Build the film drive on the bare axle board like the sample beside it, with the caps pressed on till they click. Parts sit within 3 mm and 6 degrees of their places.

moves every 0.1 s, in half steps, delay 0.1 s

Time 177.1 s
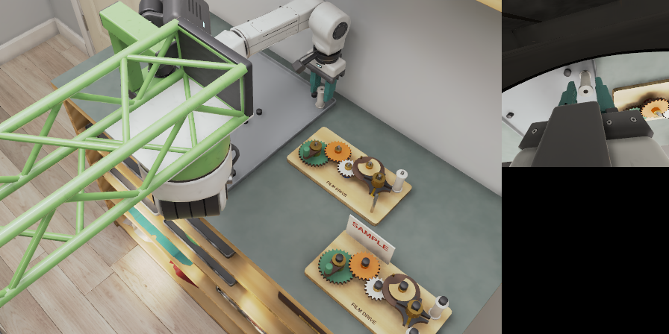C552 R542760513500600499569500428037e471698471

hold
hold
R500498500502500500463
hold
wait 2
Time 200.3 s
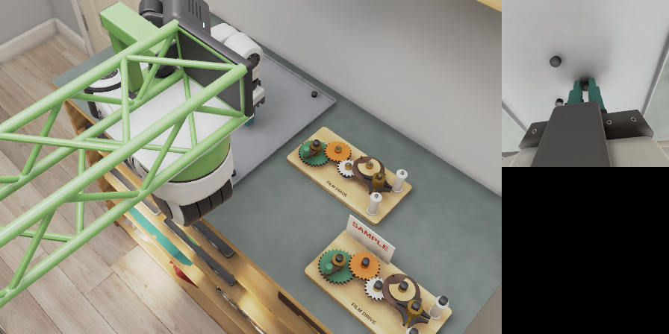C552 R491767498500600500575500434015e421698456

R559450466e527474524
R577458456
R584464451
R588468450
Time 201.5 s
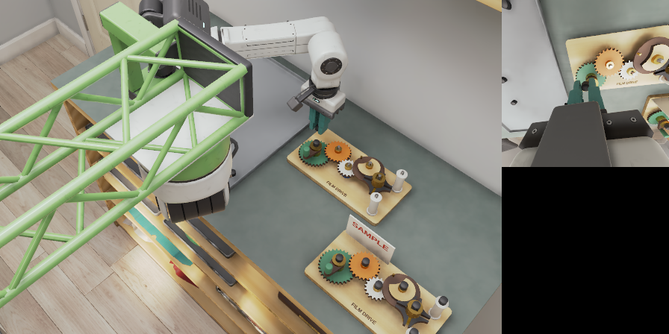C552 R542749469500600500575500434015e460691472

R546526474
R524530485
R509522493
hold
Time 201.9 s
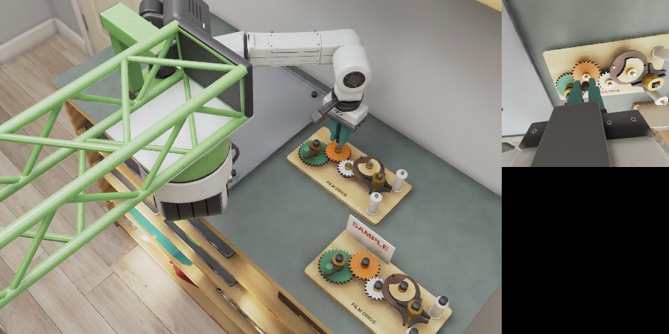C552 R548754466500600500575500434015e466694472

R500502500
hold
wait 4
R500502500
R500506500
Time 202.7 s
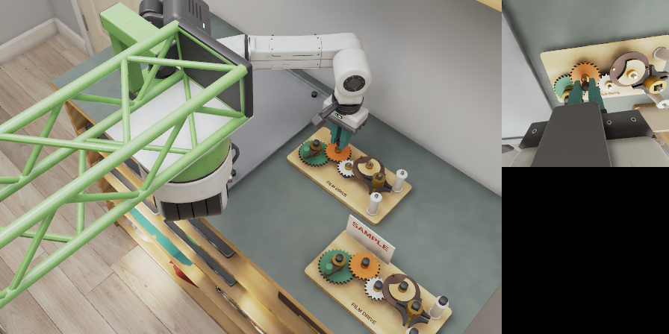C552 R549754466500600500575500434015e466694472

R500510500
R500510500
R500512500
R500512500
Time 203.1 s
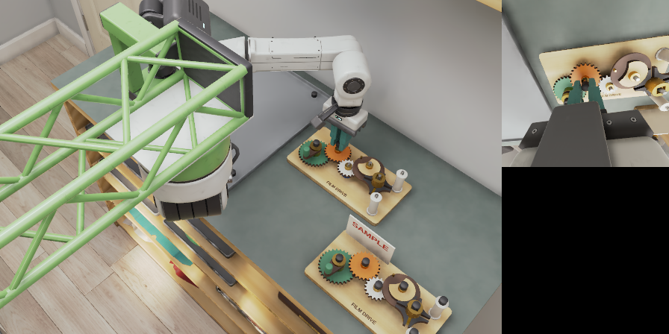C552 R549757466500600500575500434015e466696472

R500512500
R500510500
R500508500
hold
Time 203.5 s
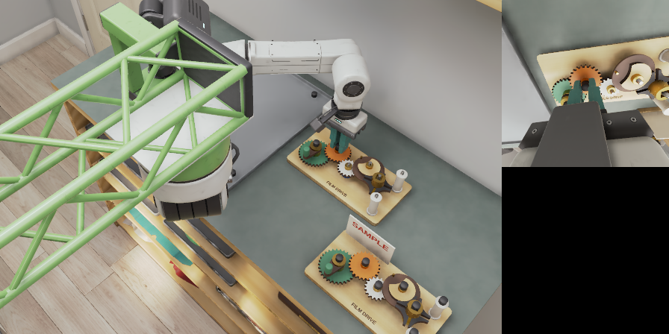C552 R549759466500600500575500434015e466697471

R500500500
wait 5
R500500498500500500512
hold
hold
hold
hold
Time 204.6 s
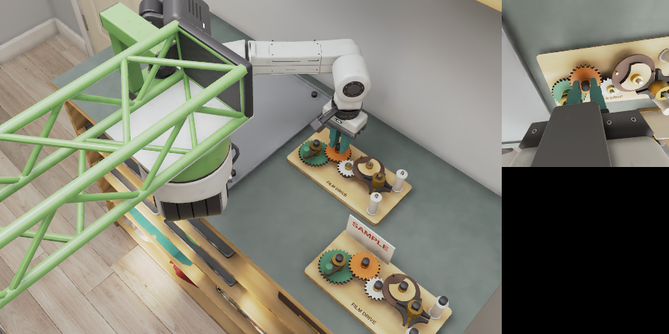C552 R549759466500600500575500434027e466697471

hold
R500492500
R500480500
R497466508
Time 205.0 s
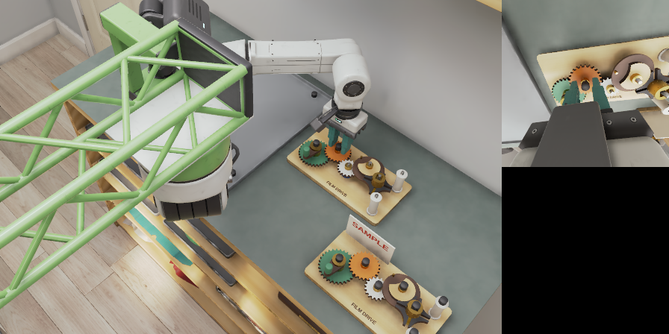C552 R549756466500600500575500434027e466696472

R495458520
R492466545500502500500
R488486573500504500500
R483502593500504500500e490490501
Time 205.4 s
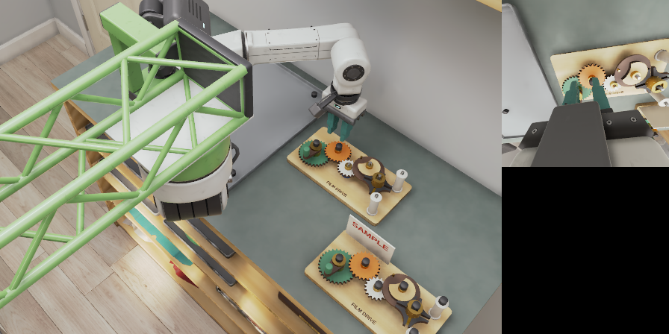C552 R547751475500600500574500433027e465693472

R482512598500504500500e494492501
R482518600502504500500e498498500
R482520602502504500500e506500501
R482518602500504500500e516498502
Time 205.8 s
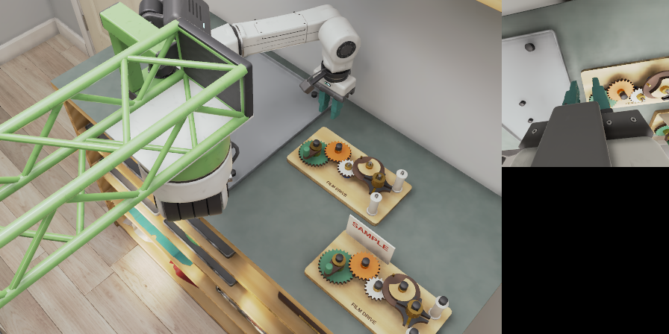C552 R543755498500600500572500430027e464692472

R482518602500504500500
R482518600502504500500
R483518593502504500500
R488520575502504500500
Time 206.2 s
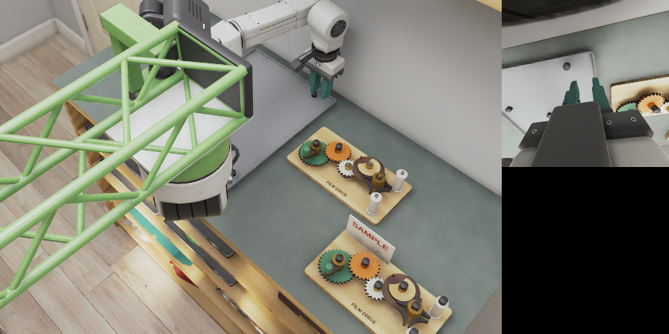C552 R539758516499600499570500428027e470693472

R491520547
R497516524
hold
hold
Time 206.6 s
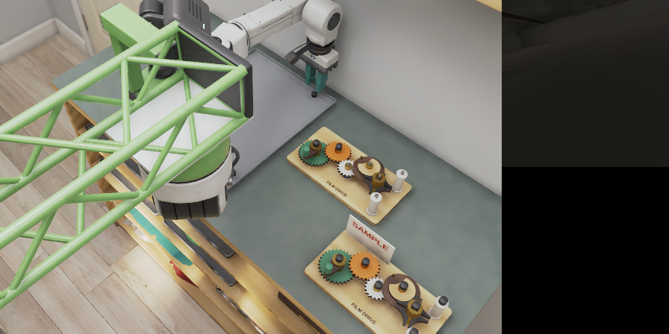C552 R538761523499600500569500428027e474694472

hold
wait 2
R500506500
R500516498
R500532498
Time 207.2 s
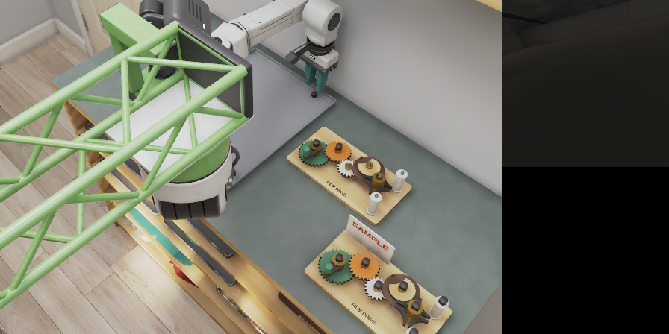C552 R538762523500600500569500428027e474695472

R500540500
R500536500
R500524498
R502510500
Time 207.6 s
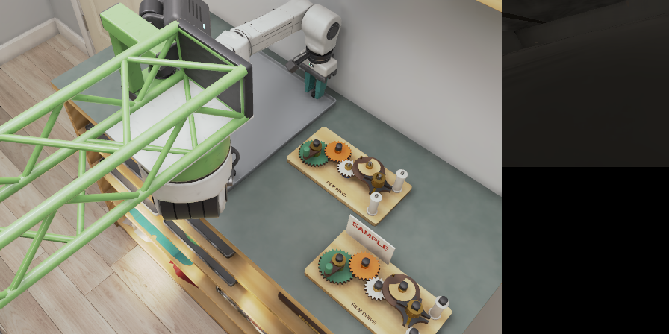C552 R538769523499600500569500428027e475698471

R500504500
hold
hold
hold
R500498500500500500473
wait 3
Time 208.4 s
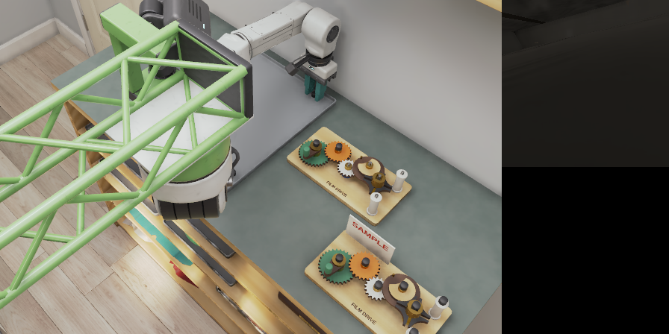C552 R538770523500600500569500428027e476699471

hold
hold
hold
hold
